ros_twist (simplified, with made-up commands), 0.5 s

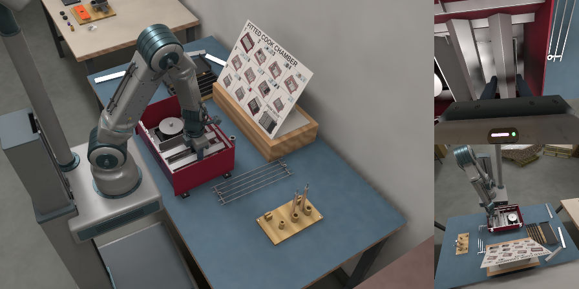R 363 26 112, 0 -1 -100, 6 -100 1, 41. Base. Camera -10 -899 1252, 30 61 -74, 89 -45 0

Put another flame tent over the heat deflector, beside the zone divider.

twist: {linear: {x: 0.001, y: 0.001, z: 0.105}, angular: {x: 0.00, y: 0.00, z: 0.00}}
gripper: {position: 0.041}
cmd_vel: {linear: {x: 0.000, y: 0.000}, angular: {z: 0.000}}
